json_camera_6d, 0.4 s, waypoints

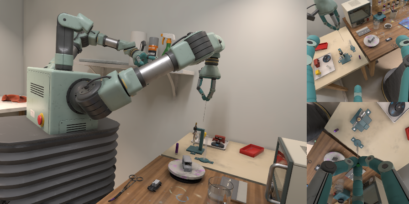R 248 -20 920, -10 99 14, 96 13 -25, 1, tips 0 -8 146, 8 5 146, -7 4 147. L -12 -169 1029, 54 63 -56, -55 -23 -80, 142, tips 0 82 147, 71 -41 147, -71 -41 147. Base. Camera 370, 9 -99 -14
{"right": {"position": [0.248, -0.020, 0.920], "rotation": [0.266, -0.106, 0.958, 0.959, 0.132, -0.251], "gripper": 0.001, "thumb": [0.000, -0.008, 0.146], "index": [0.008, 0.005, 0.146], "middle": [-0.007, 0.004, 0.147]}, "left": {"position": [-0.012, -0.169, 1.029], "rotation": [0.632, -0.742, -0.223, -0.554, -0.231, -0.800], "gripper": 0.142, "thumb": [0.000, 0.082, 0.147], "index": [0.071, -0.041, 0.147], "middle": [-0.071, -0.041, 0.147]}, "base": [0.000, 0.000, 0.000]}

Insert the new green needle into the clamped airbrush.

{"right": {"position": [0.232, -0.027, 0.990], "rotation": [0.267, -0.119, 0.956, 0.960, 0.120, -0.254], "gripper": 0.012, "thumb": [0.000, 0.009, 0.135], "index": [-0.014, -0.008, 0.130], "middle": [0.015, -0.009, 0.129]}, "left": {"position": [-0.012, -0.170, 1.028], "rotation": [0.631, -0.743, -0.223, -0.554, -0.230, -0.800], "gripper": 0.142, "thumb": [0.000, 0.082, 0.147], "index": [0.071, -0.041, 0.147], "middle": [-0.071, -0.041, 0.147]}, "base": [0.000, 0.000, 0.000]}
